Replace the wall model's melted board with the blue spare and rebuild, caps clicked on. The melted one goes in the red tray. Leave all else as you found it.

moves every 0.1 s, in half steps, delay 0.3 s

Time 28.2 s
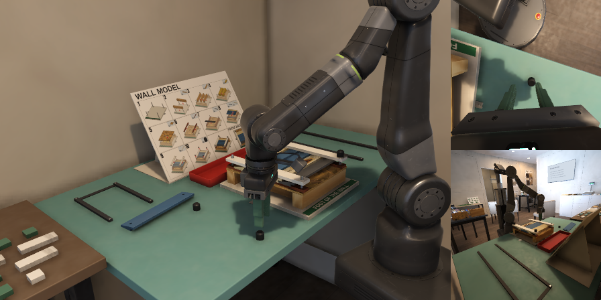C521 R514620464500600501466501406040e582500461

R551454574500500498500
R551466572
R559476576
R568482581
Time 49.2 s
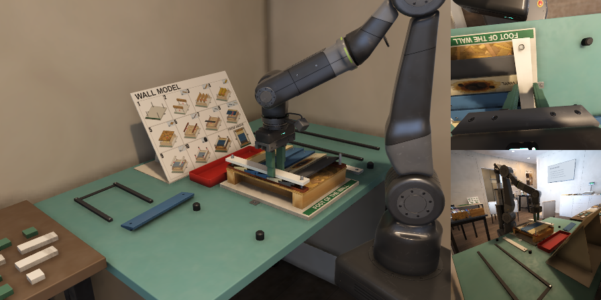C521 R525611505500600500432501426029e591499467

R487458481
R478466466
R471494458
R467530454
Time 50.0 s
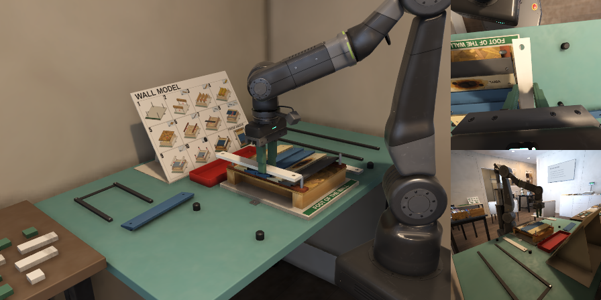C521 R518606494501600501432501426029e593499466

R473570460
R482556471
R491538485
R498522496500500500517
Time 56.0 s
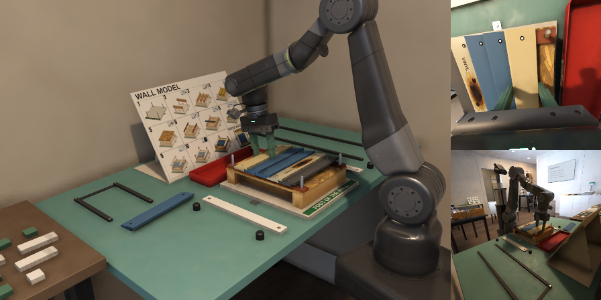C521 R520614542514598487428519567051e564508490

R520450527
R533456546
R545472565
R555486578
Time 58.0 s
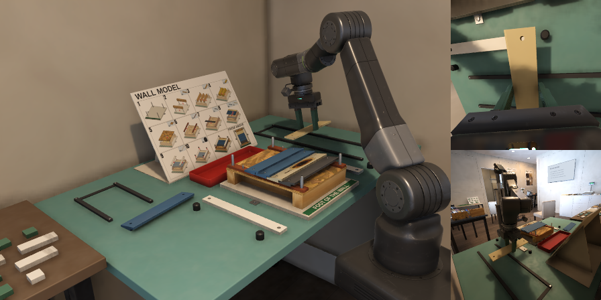C521 R563615605514598486428519567051e573525531

R506522506
R502510500500500500510
R500502498
R498502498
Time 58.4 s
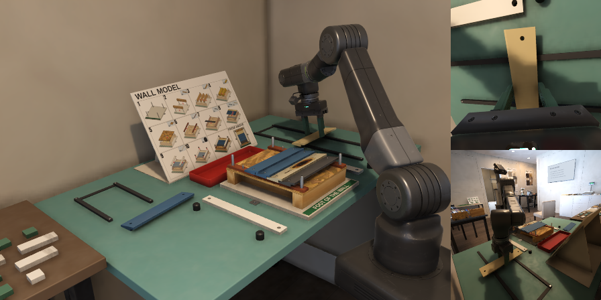C521 R571627617514598487428519567051e574533540

hold
hold
hold
hold
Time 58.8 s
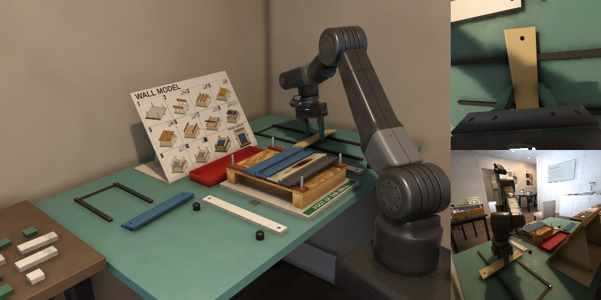C521 R572629617514598487428519567051e574534541

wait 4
R498498496
hold
hold
hold
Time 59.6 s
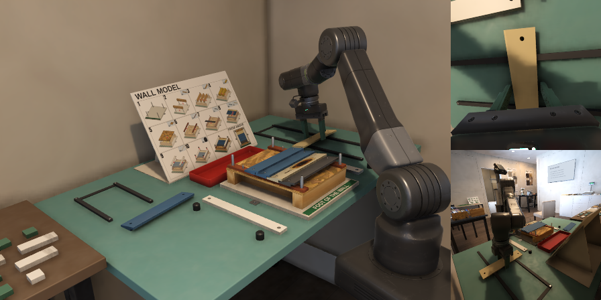C521 R572629617514598487428519567061e574534541

R500484498
R500466496
R495450488
R488442475
R474452448
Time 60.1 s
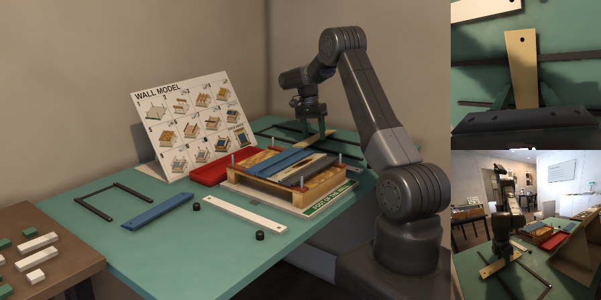C521 R571628617514598486428519567061e574534540

R459468423
R452474406
R449474402
R449474400
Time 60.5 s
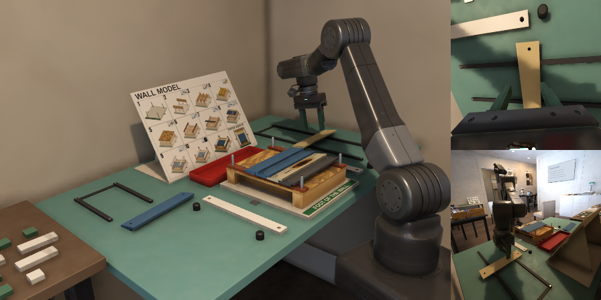C521 R570618613514598487428519567061e574527533

R447476400500500500500
R449474400
R449474400
R449476400
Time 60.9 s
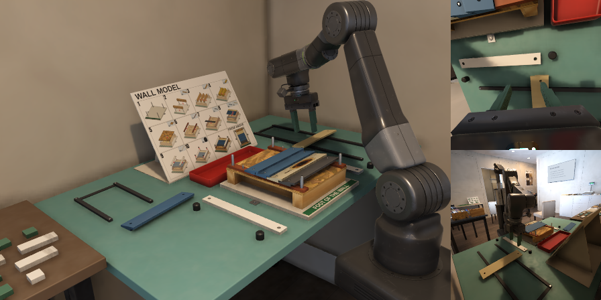C521 R557612591514598487428519567061e572516517

R449476400
R449482400
R447488400
R449490400
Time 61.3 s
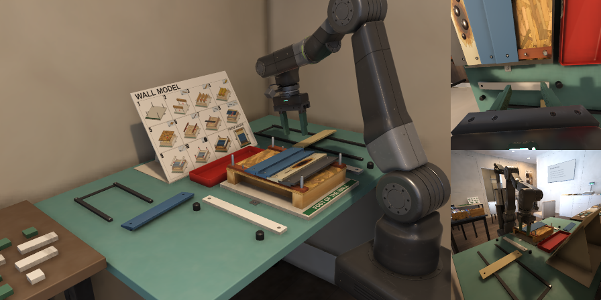C521 R546607569514598487428519567061e572509501

R452494406
R459508421
R470524442
R484538467
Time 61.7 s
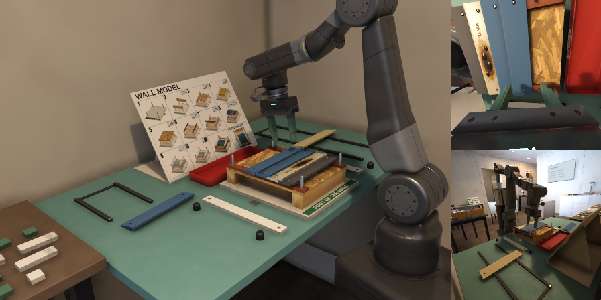C521 R536605551514598487428519567061e574504488

R495544488
R498532498
R500516500500500500479
hold
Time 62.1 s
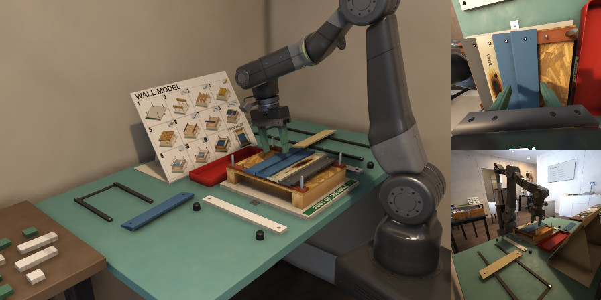C521 R528609535514598487428519567061e573504483

R502502500
hold
hold
hold
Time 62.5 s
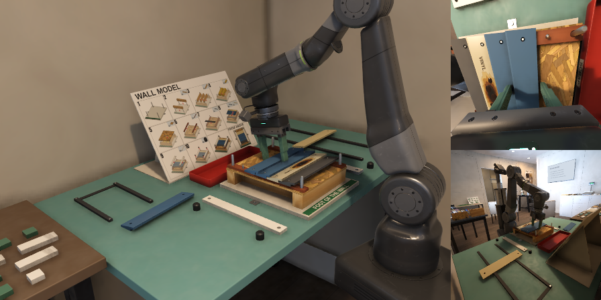C521 R528614535514598487428519567061e570504485

hold
R502492498
R502480500
R506460504
R513448511
R528458530
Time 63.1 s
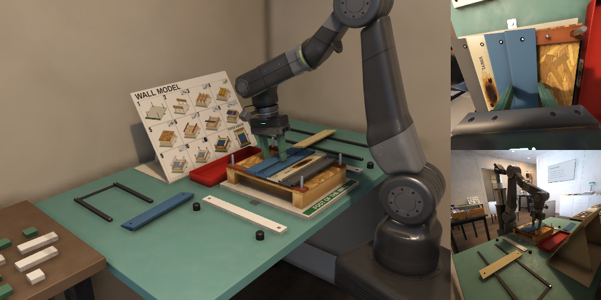C521 R528613535514598487428519567051e571504485

R547476549
R561492569
R573500579
R576504584
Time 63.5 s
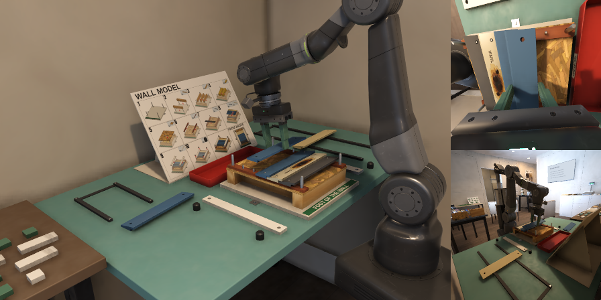C521 R531605538514598487428519567051e575503483

R576504584
R576504584
R576504582
R573504579
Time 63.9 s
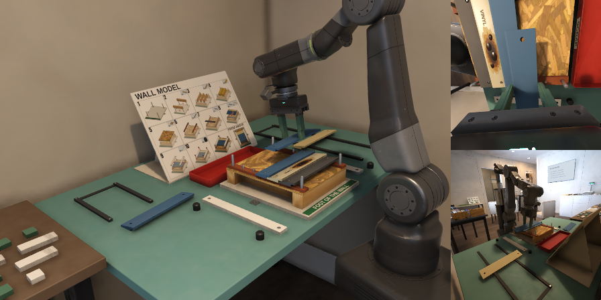C521 R545604554514598487428519567051e577504490

R567508575
R561522569
R560538564
R561550567
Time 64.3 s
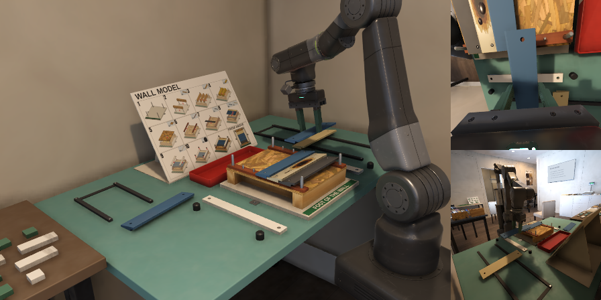C521 R561605572514598487428519567051e579507501

R563552571
R561552569
R556550560
R539546543
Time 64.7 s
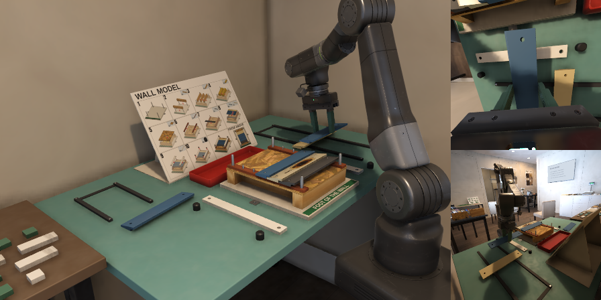C521 R575613587514598487428519567051e580512514

R522538526
R509524511
R504512500502500498510
R500504498
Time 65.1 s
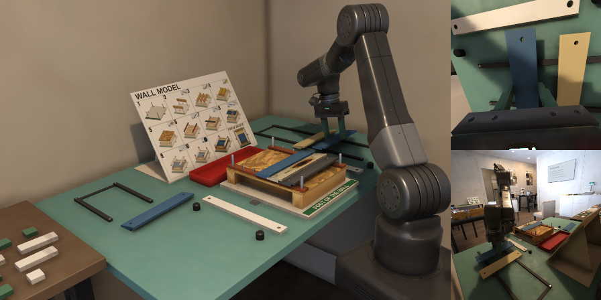C521 R586623599514598487428519567051e582521528

R498500498500500500500
R498500498
hold
hold
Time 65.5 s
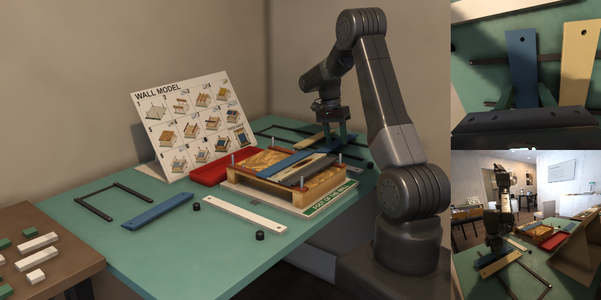C521 R588628602515598487428519567051e582522530

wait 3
R500484498
R498468496
R493452487
R484446477
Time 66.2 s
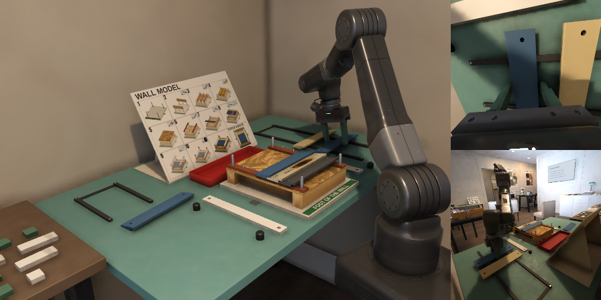C521 R588628602515598487428520567061e582523530

R467456454
R451470430
R442476416
R438476409
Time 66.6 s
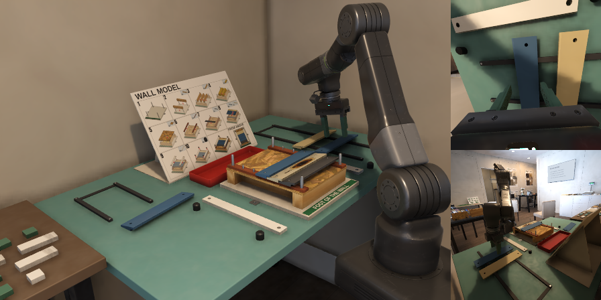C521 R586620599515598487428519567061e583519525

R438476407
R438476409
R436478409
R436478409
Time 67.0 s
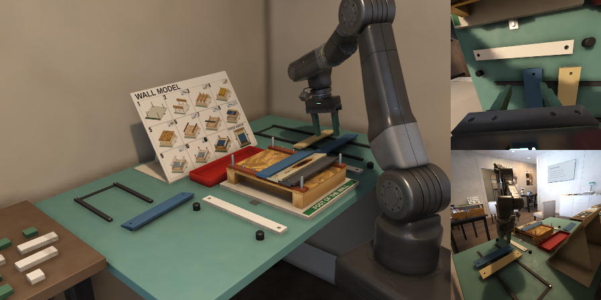C521 R574614583515598488428519567061e580511511

R438476409
R436476409
R436482409
R436486409
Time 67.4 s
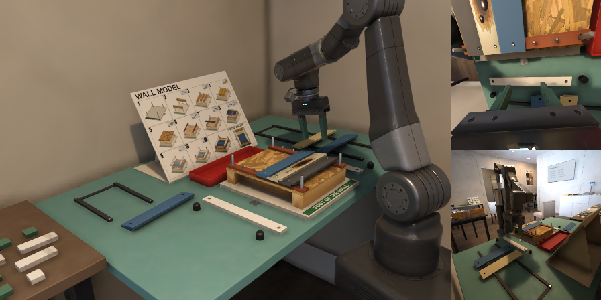C521 R560609563515598488428519567061e579505496

R438488411
R442492418
R453508432
R465526449498500502500
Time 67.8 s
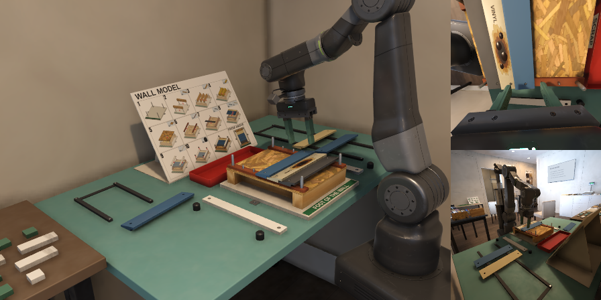C521 R547605544515598488428519567061e581502483

R480540473
R493542489
R498530498
R500514500500500502479
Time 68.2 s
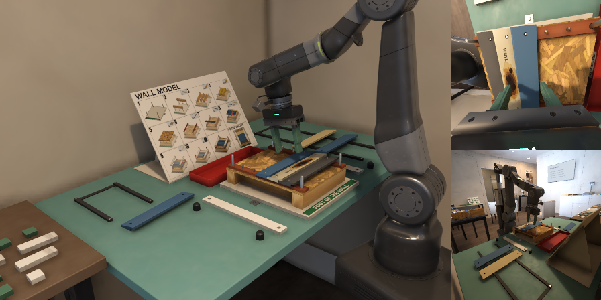C521 R536607529515598487428519566061e580501478

R502506500
hold
hold
hold
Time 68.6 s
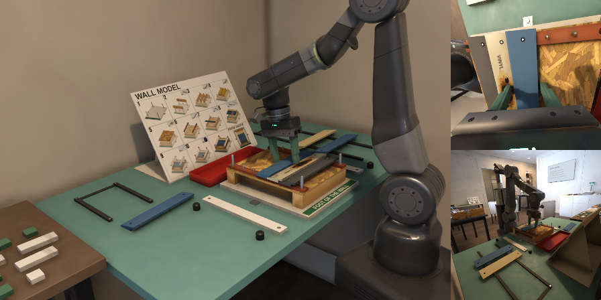C521 R535613528514598487428519566061e577502480

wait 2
R500492500
R502480500
R506460502
R513448509
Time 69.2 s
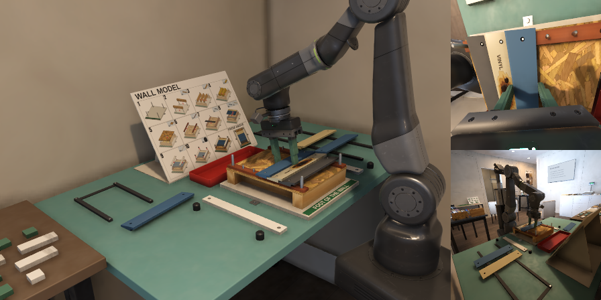C521 R535614528514598487428519566051e577502480

R534458528
R555478546
R570494561
R581500570
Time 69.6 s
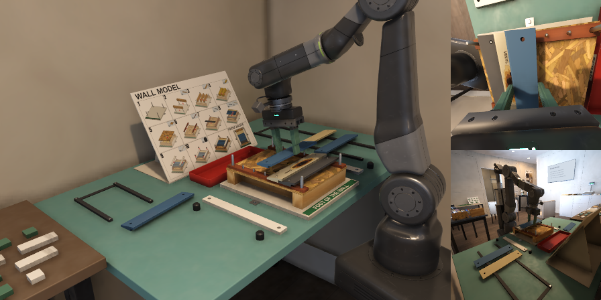C521 R537605530514598487428519566051e581501478

R587504574
R587504574
R587504574
R585504574
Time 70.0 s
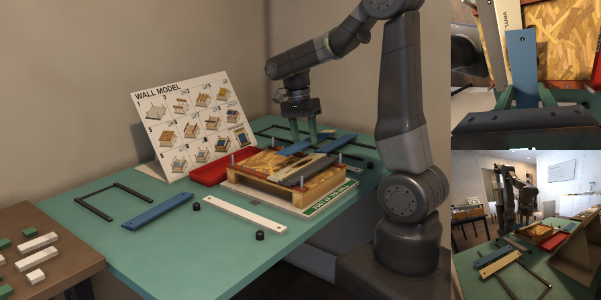C521 R550604541513598487428519566051e584501480

R581504570
R577506568
R572522561
R568538559
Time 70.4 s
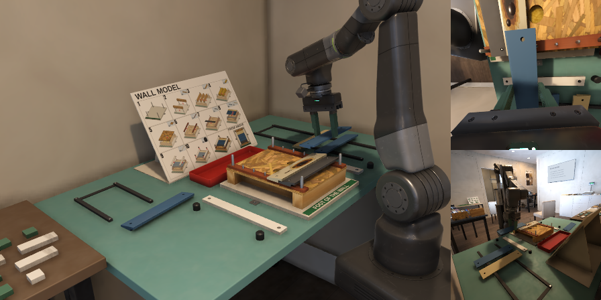C521 R571605559513598486428519566051e585502488

R570550561
R572554563
R570554559
R562550555
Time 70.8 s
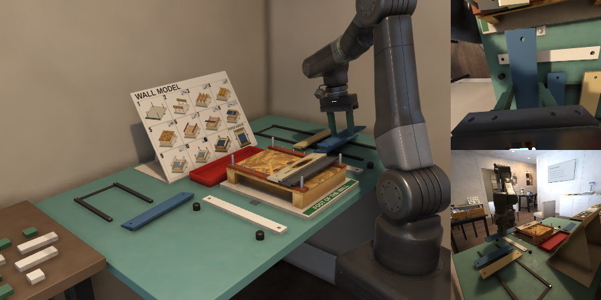C521 R587611573514598487428519566051e587505500

R545546539
R527542522
R511526509
R502512502502500500510
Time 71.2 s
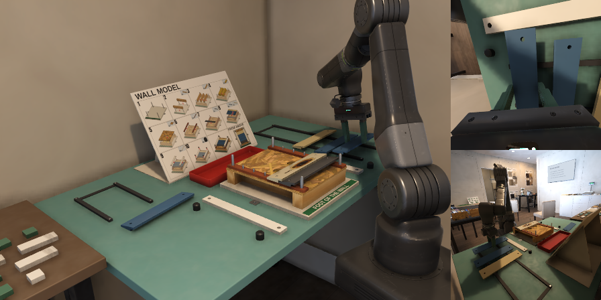C521 R600621584514598486428519566051e589512515

R500504498
R498502498
hold
R500500498
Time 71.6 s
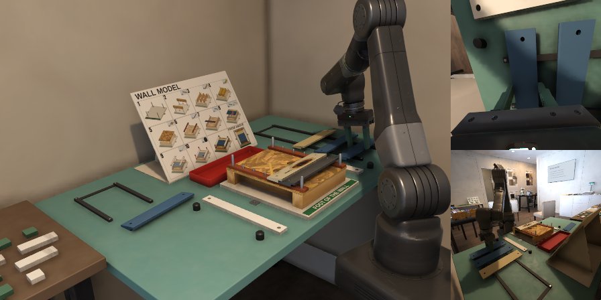C521 R604628587514598487428519567051e590515521

hold
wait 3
R498484498
R498468496
R491452489
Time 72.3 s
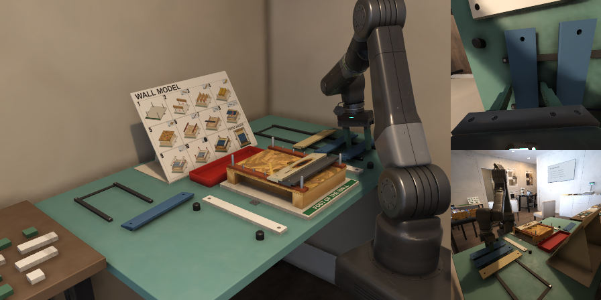C521 R604628587514598487428519567061e590515521

R480446477
R461456455
R442468436
R433474423
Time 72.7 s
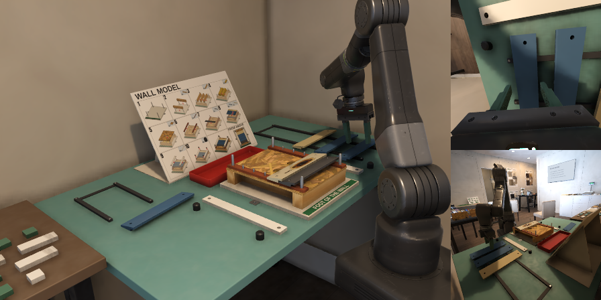C521 R602621586514598487428519567061e590513518

R430474419
R428474419
R426474419
R426474419
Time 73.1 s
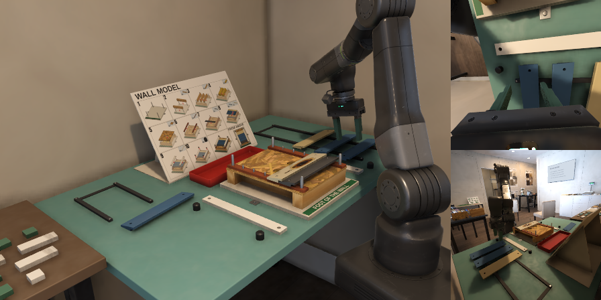C521 R592615574514598488428519567061e588507504

R428474419498500500500
R428474419
R426478419
R426484419
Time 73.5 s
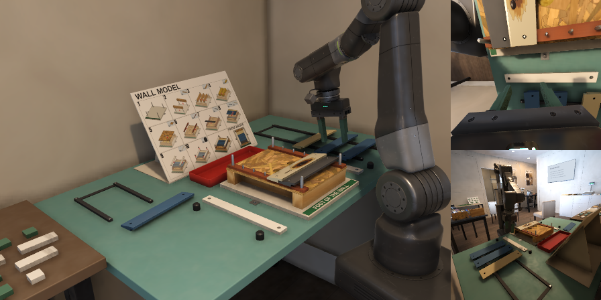C521 R574609555514598488428519566061e587502489

R426490419
R427492421
R431496425
R444512440
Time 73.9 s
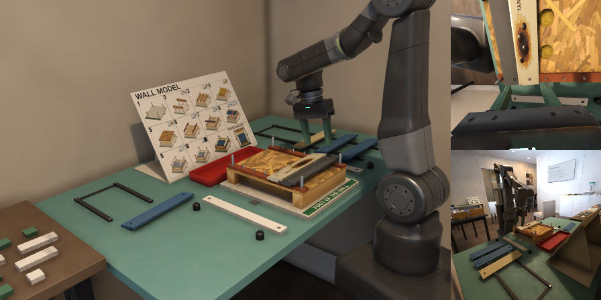C521 R558605538515598488428519566061e588500477

R459530457
R478542476
R493544491
R498530498
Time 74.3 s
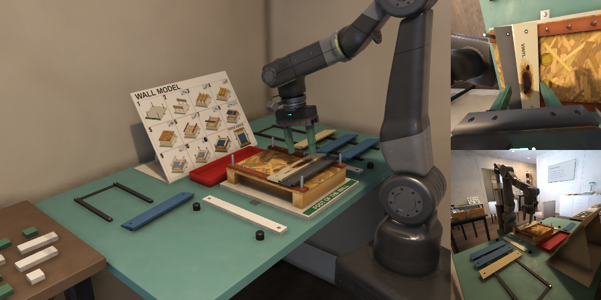C521 R544606523515598488428519566061e589499472

R500514500500500500479
R502504500
R502502500
hold
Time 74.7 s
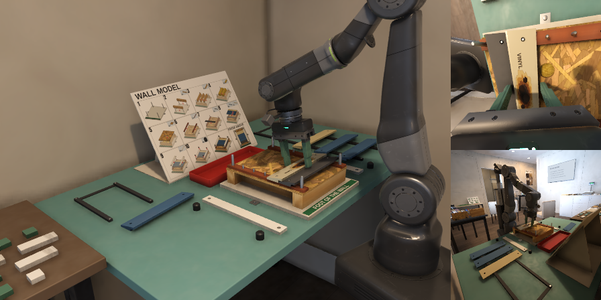C521 R542614521515598487428520566061e584500475

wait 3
R500492500
R500480500
R498464502
R491454507
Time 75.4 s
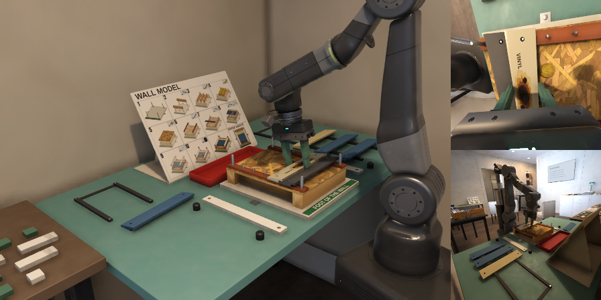C521 R542614521515598487428520566050e584500475

R472458524502500502500
R451470541
R434482555
R421490565502500502500
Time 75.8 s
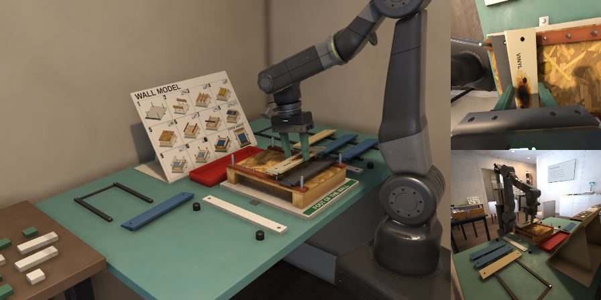C521 R541607522514598487428519566050e587500473

R417492568
R417492568504500504500
R417494568
R419496566504500502500
